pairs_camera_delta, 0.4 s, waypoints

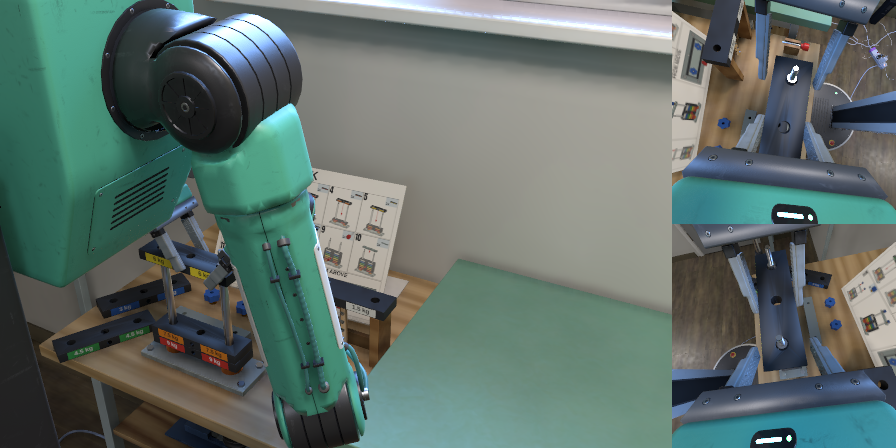R -194 83 1263, -55 52 65, 49 -43 76, 74. L -264 59 1294, 43 88 20, -49 41 -77, 56. Base. Camera 920, -1 -87 -48

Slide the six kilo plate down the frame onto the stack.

R: position x=+0 y=+0 z=+0 rotation rx=+0.0 ry=+0.0 rz=+0.1 grip=-54 | L: position x=-1 y=+1 z=+1 rotation rx=-0.2 ry=+0.3 rz=-0.2 grip=-10 | base forward=+0 left=+0 turn_left=+0.0
